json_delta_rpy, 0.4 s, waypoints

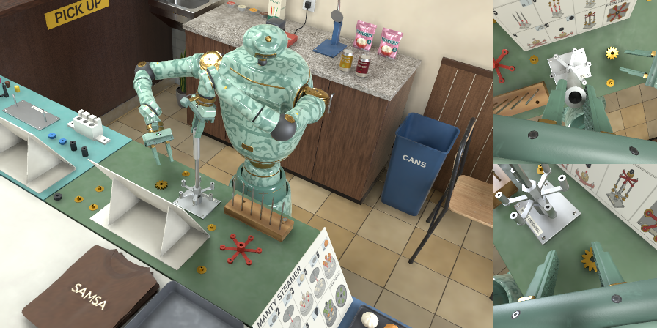R 482 -186 118, 34 60 -73, 87 -49 0, 44. L 506 -8 351, 21 -13 -97, -50 -87 1, 23. Base. Camera 1607 845 1356, -67 -39 -63, -54 84 6

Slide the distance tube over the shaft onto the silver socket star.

{"right": {"position": {"x": 0.5, "y": -0.3, "z": 0.6}}, "left": {"position": {"x": -0.8, "y": -0.7, "z": -88.8}, "rotation": {"roll": 0.1, "pitch": 0.0, "yaw": 0.0}, "grip": 0.00}}
